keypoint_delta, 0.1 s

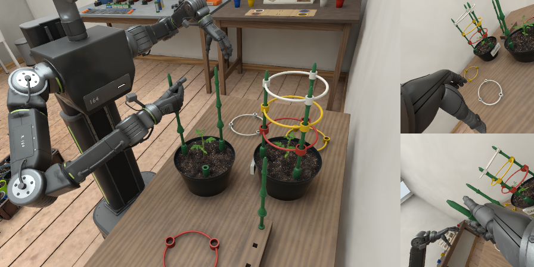R -122 382 744, 10 -20 98, 99 5 -9, 0, tips 57 80 66, 19 38 60, 4 39 56, -10 35 50, -23 35 45. L 21 425 1049, 0 100 0, -77 0 63, 81, tips 13 10 103, 18 -89 104, 3 -90 105, -11 -90 102, -24 -88 86. Base. Camera 737, -7 62 78, 99 11 0

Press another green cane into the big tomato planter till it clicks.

R501511500500492498500492498t498500501i500501498m500501497r500502499l499501499 L501500499500499500500500500 B500500500
